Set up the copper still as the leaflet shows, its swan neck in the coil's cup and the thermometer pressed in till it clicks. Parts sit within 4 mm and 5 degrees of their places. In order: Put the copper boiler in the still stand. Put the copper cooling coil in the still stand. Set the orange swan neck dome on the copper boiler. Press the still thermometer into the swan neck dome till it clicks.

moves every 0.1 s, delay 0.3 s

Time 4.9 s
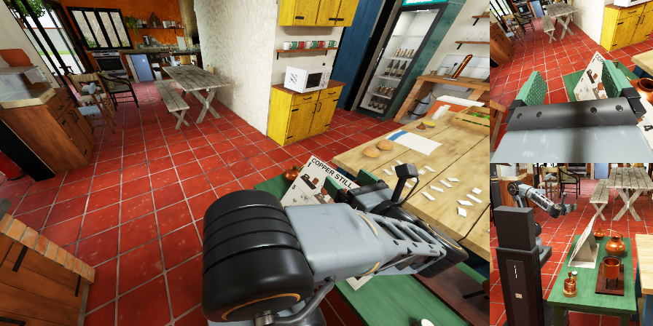C539 R568581333476507597597498525094e503546271

R500500500 B500500417
B500500416
B500500417
B500500419
B500500422
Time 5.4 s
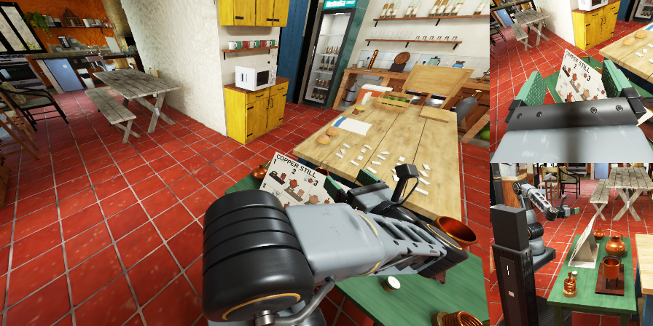C539 R568581333476507597597498525094e503546271

B500500425
B500500431
B500500438
B500500446
B500500453
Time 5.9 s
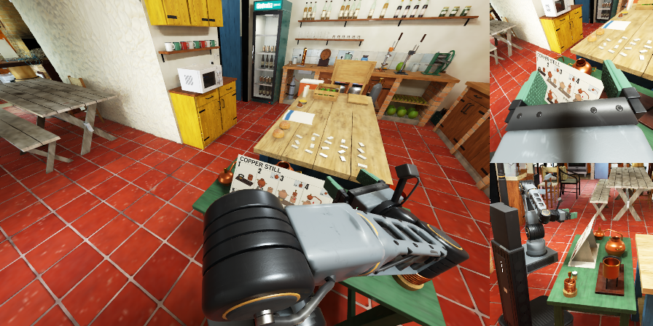C539 R568581333476507597597498525094e503546270

B500500462
B500500472
R499500501 B500500483
B500500492
hold
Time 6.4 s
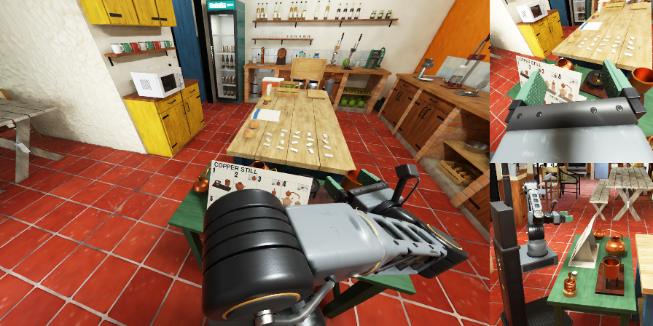C539 R568581333476507597597498525094e503546270

hold
hold
R499500505499498498500
R497500511497495495500
R495500518496492491500
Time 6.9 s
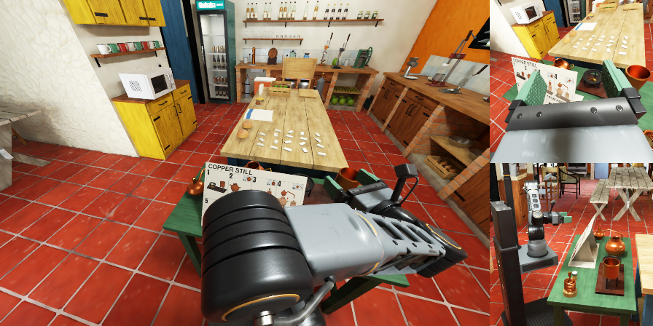C539 R568581333476507597597498525094e502547270

R494501523495489488500
R493500527494488487500
R492500528495488486500
R490501528496488485500
R490501528496487485500
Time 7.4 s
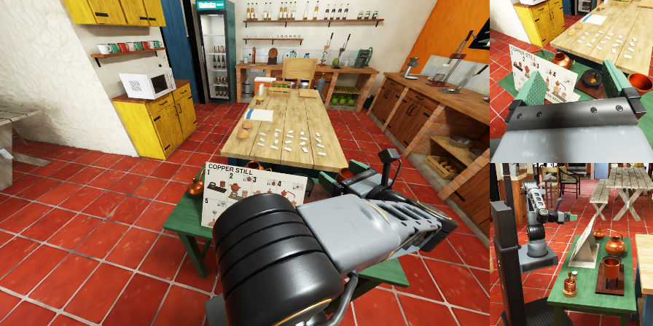C539 R566581341464517592591486538094e507545268

R490501529496487485500
R489502530497488485500
R488502530497488484500
R488502531497488484500
R489503531498488484500
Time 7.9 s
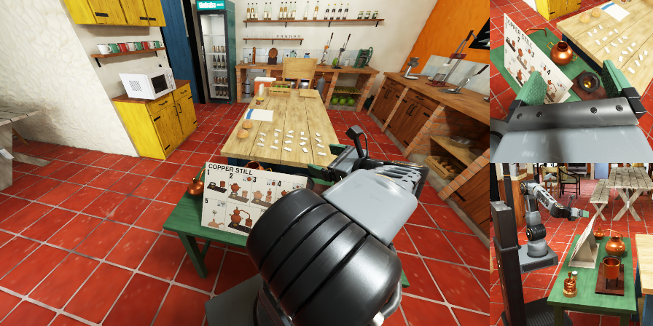C539 R560582357452536580574467559094e517543268

R489505531498488484500
R488506531498488484500
R488507531498488484500
R488507531499489485500
R488508531499489484500
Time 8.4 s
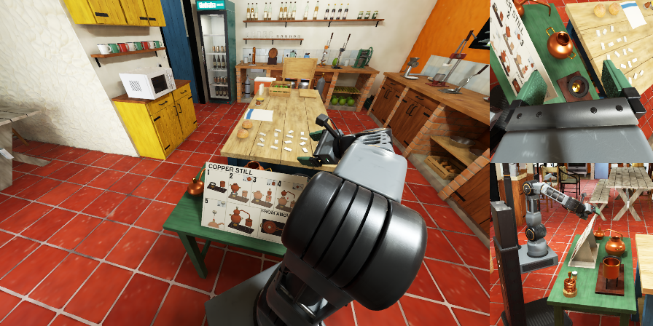C539 R554584373448554566547453575094e526543274

R487510530498489484500
R487512529498489484500
R486513528499489484500
R486513527499488484500
R485515526498488484500
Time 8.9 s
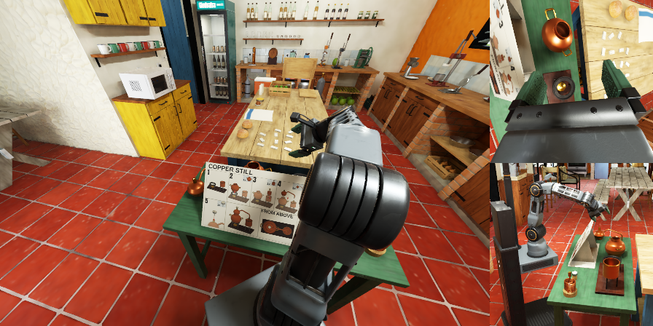C539 R547589389453571553514447583094e532544286

R485517524498489484500
R484518523499489484500
R484518521499489484500
R483519520499489484500
R483520518499489484500
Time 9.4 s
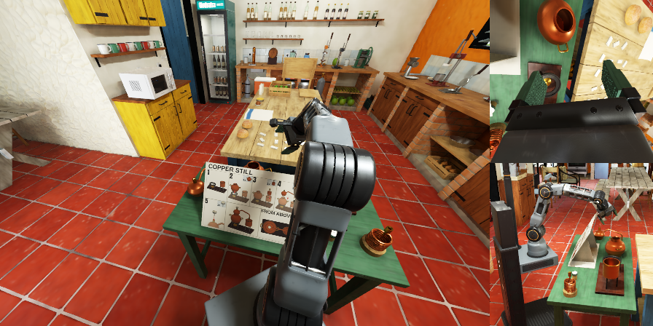C539 R539597403466584542480450584094e534547299

R483522517500489484500
R483523516500489484500
R482523514499488484500
R482524512499488484500
R483525511500488485500
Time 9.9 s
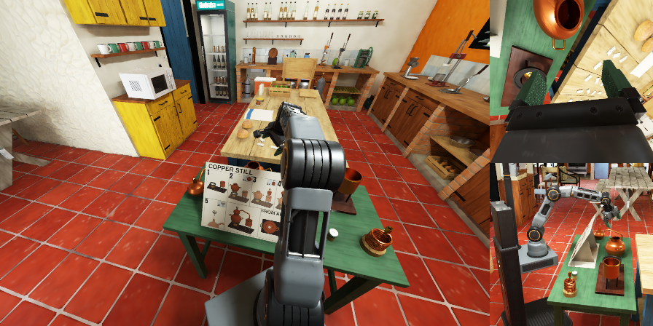C539 R530608413485592535450462578094e531551310

R483525510500488485500
R482525509500488485500
R481525508500487485500
R482524507501487486500
R483522505501488488500
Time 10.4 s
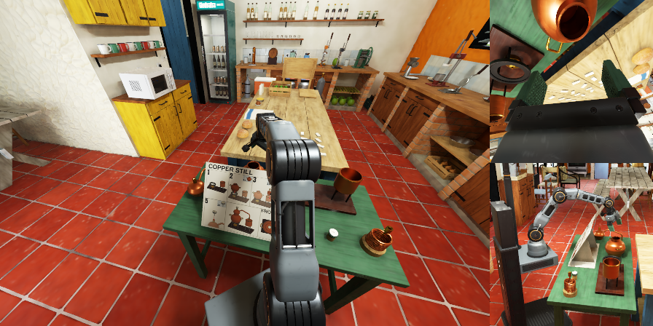C539 R521621419504594533425481564094e525556319

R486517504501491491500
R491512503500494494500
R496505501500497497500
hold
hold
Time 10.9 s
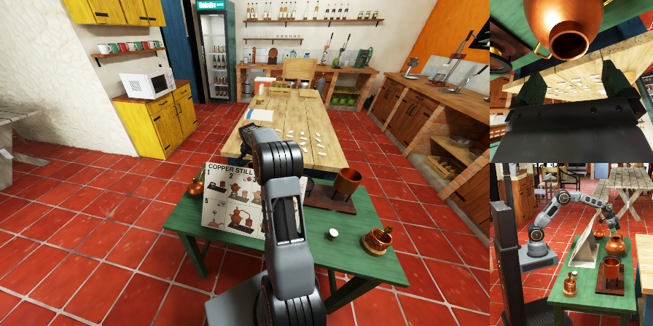C539 R513632422517592536412498547094e518560324

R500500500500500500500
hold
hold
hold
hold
